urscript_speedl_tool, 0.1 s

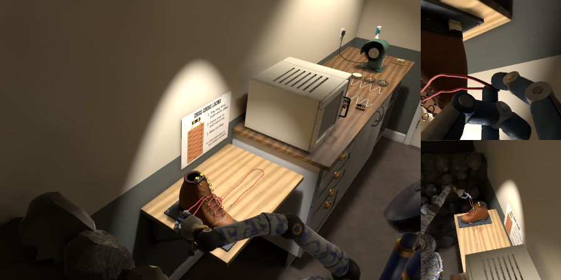R -64 1074 1061, -41 45 79, -78 -62 -5, 15, tips 0 28 101, 8 5 147, -8 4 147. Base. Camera 2038, 3 54 84, 100 -5 0

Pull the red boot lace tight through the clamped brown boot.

speedl(in_tool([0.018, -0.026, 0.011, 0.00, 0.00, 0.00]), a=5)
rq_move(232)
set_thumb([0.000, 0.000, 0.000])
set_index([0.000, 0.000, 0.000])
set_middle([0.000, 0.000, 0.000])
set_base([0.000, 0.000, 0.00])
